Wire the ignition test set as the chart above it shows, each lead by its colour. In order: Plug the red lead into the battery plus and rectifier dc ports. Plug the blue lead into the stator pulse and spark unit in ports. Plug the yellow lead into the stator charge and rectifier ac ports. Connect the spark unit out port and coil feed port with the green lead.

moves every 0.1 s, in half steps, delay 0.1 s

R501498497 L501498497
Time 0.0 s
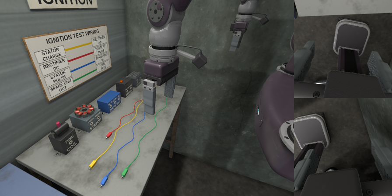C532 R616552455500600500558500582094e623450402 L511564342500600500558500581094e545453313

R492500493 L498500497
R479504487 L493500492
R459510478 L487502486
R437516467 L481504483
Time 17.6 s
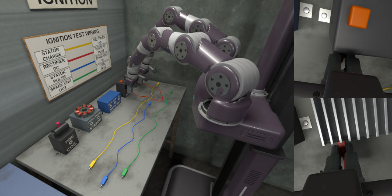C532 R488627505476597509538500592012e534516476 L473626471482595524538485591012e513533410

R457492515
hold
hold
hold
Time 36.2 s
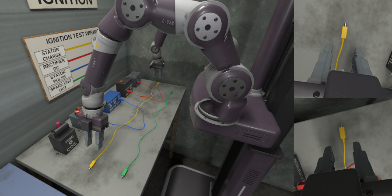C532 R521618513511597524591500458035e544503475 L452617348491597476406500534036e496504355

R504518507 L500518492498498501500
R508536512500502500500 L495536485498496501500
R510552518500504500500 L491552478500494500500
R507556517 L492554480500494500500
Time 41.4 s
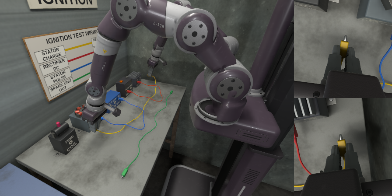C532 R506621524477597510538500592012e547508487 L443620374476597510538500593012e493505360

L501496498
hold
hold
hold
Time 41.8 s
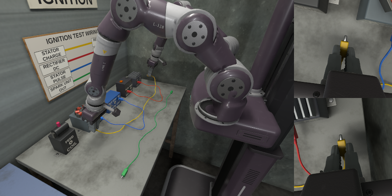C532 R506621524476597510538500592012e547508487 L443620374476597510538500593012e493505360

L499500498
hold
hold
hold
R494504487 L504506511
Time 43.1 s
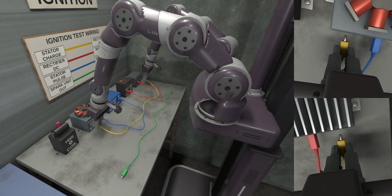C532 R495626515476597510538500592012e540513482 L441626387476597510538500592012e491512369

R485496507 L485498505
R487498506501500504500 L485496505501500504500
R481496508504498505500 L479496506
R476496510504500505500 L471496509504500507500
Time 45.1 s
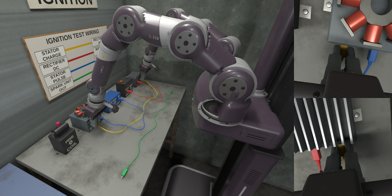C532 R492627517476596510538500592012e538517483 L439626389476596510539500592012e489514369

R507498496500500500500 L505500494500500500500
R509498495 L506500494
L506500494
hold
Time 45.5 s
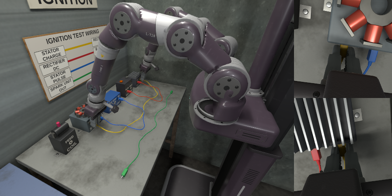C532 R492627517475596510538500593012e538515483 L439626389476596510539500592012e490513369

hold
R503496497500500500500 L503496497500500500500 B500500500
hold
hold
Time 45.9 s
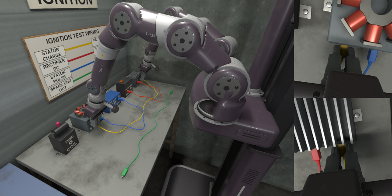C532 R492627517475596510538500593012e538515483 L439626389476596510539500592012e490513369

hold
L501498498
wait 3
R503498497500500500515 L503498497500500500515
hold
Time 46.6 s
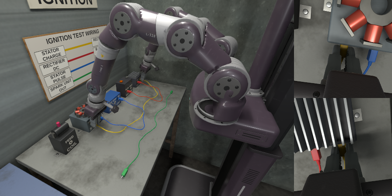C532 R492627517475596510538500593017e538515483 L439626389476596510539500592013e490513369

hold
hold
R502494499 L502496499
R511482495499500498500 L511484495
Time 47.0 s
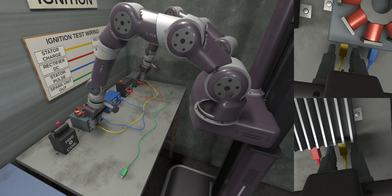C532 R492627516475596510538500593027e538515483 L439626388476596510539500592027e490512369

R522468489499502498500 L521468487499498498500
R534454481499508498500 L529454479499490498500
R539450476499516496500 L535450472499484496500
R540468473496524495500 L538468465498476492500
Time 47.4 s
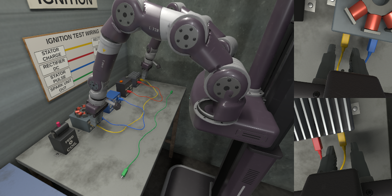C532 R497620514477597511542500591027e542505480 L443619386476597509534500594027e495504367

R539490471496532493500 L534490462497468490500
R537500470496534493500 L532502461497464490500
R537500470496536493500 L533502463497464490500
R539500469494536494500 L534500462499464490500
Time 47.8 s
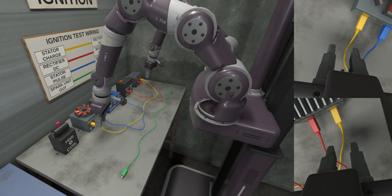C532 R505617508484598513561500579027e543501476 L450616378481598502512500599027e497500365

R539498469494536495500 L536498462500464492500
R539500469494536495500 L536498460500464494500
R539500469497536497500 L534500462501464496500
R537500470498536499500 L533500463499464498500
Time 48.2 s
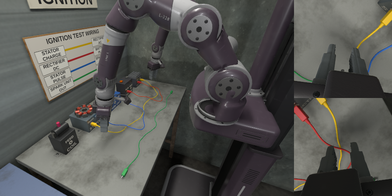C532 R513618502491599512580500560027e544498474 L458616370486599498485499599027e498498361

R537498470498536501503 L533498463499464498503
R537498470500536500500 L534498460500464500500
R537500470500536500500 L534500460498464501500
R539500469502538499500 L532500461497464503500
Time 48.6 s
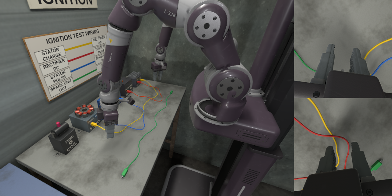C532 R521618496494599514593500537030e546496471 L465617362488599495459499591030e501496358

R539500471502538501500 L533500463497464503500
R539500471504538501500 L533498463497464503500
R539500469504536501503 L532498461497464503503
R539502469504536501500 L532498461495464506500
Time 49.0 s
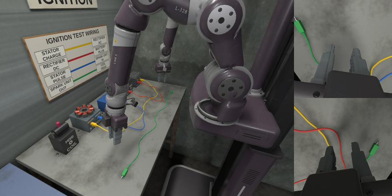C532 R528618491497598517599500514030e550496466 L470617355487599491439500579030e505496355

R539502471506536498500e518504471 L532500461494464506500e521504494
R539500471506536498500 L532500461493464504500
R537500472506536498503 L531498463495464504503
R535500472506534498500 L533498463495466504500
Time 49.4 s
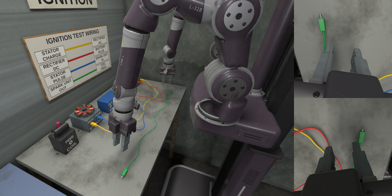C532 R536618485503598522599500487033e555496459 L477617346487598484420500560033e510496352

R536500474506530498500 L529498466493470504500
R528500481504524499500e507502488 L524498476494476502500e529510493
R517500488502516499500e502500493 L514498485496484501500e516506497
L508498493
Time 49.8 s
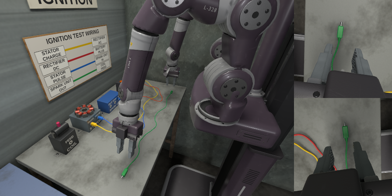C532 R543618480509597525593501464036e559497453 L483617339489597477408499540036e517498350

hold
hold
hold
hold
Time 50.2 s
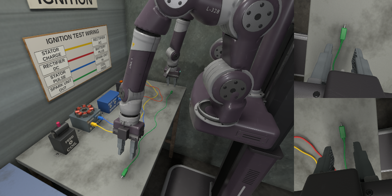C532 R543618480509597524593500463036e559497453 L484617339490597476408500538036e517498350

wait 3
R503510503 L501510496
R507524510 L499526490
R510542518 L495544483
R511554522 L494554479
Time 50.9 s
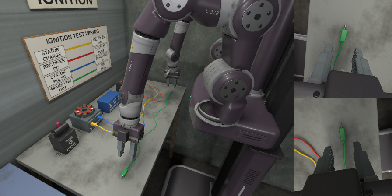C532 R544622481509597524593500463036e558502455 L483621337490597476408500538036e515503349

R507554517500500500500 L495552485500500500500
R505546509 L500544492
R503534503 L501534496
R504524501 L501524498
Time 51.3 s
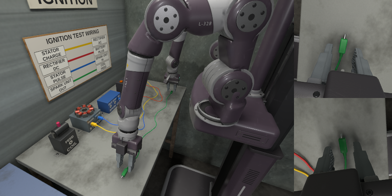C532 R545633484510597524593500463036e557512458 L482632334490597476408500538036e512512347

R504514499 L502512499
hold
R500498500
R502498499500500500464 L502498499500500500464
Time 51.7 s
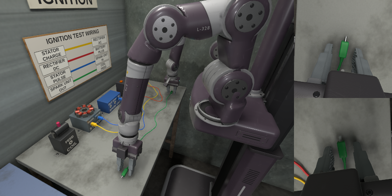C532 R545636484510597524593500463036e557513458 L482634334490597476408500538036e512514347

R502498499 L502500499
hold
hold
hold
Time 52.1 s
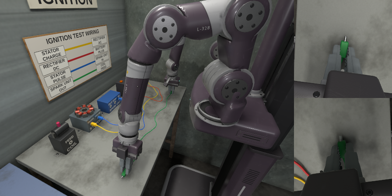C532 R545636484510597524593500463012e557513458 L482634334490597476408500538012e511514347

hold
R495484497500496500500 L496484501500504500500
R488464493500492500500 L492464500500508500500
R479440486500488500500 L484438501500512500500
R470424478498482501500 L478422503500520500500
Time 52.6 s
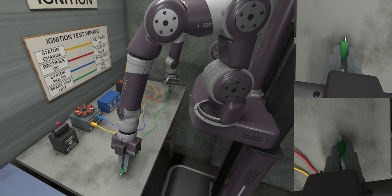C532 R542628483508596525595500468012e557507456 L480627335489597477410500543012e512507347

R458424467496474501500 L472422504502528499500
R448436461494468500500 L466436506503532497500
R445460456492464500500 L464462505505536494500
R444482454490464501500 L464486505505536496500
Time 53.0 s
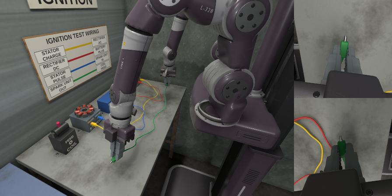C532 R532615475503597523599500490012e554494451 L473614336486597482422500563012e510495346

R444496454490464501500 L466498504505536496500
R444502454489464499500 L466500506505536496500
R446504454489464499500 L468500506505536494500
R446504454490462501500e449498491 L468502506505536494500e475500495
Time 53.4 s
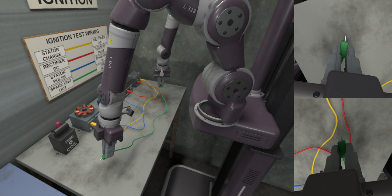C532 R520615465498599516599499516012e546493448 L466614337485598489442500581012e502494344

R446504452492462500500 L468502506503536497500
R446504452493462498500 L468500506503538497500
R446504454494462500500 L468502506501538498500
R444504454496462501500 L466502504502536499500
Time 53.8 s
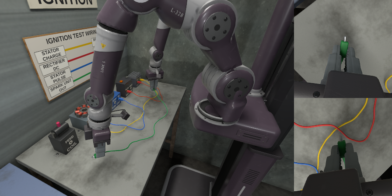C532 R508616455496599511590499543012e537494444 L458615338486599495466500594012e497496343

R444504454498464501500 L466500504501536502500
R444502454501464502500 L468500506501538502500
R445502456501462504500 L468500506499538504500
R445502458504462505500 L468502506500536506500
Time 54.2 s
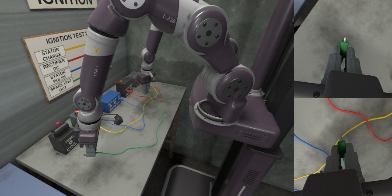C532 R496617445493599509575499566012e532497438 L451616339484599499492500600012e494499342

R445502458504464507500 L466500506500536508500
R447502458507464508500 L466500506500536508500
R445502458507464510500 L466500506500536508500
R446502460505466511500 L466502506502536508500
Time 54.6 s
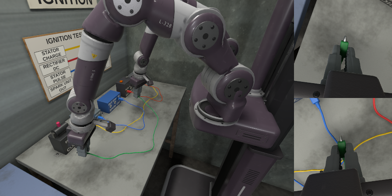C532 R484618436485598511555499583012e528500431 L443616340479598504519500598012e492502341

R438506469504470511500 L457506511502532508500
R433512481503474510500 L451510517502528508500
R444514494502484506500 L455514518502518506500
R460512506501492504500 L465512515
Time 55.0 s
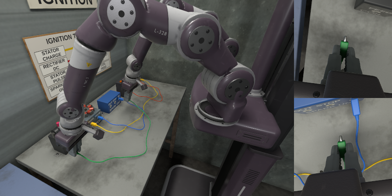C532 R470620431477597510539500592012e524507428 L433619343477597510537500593012e489508340

R482504510 L482504510
hold
hold
hold
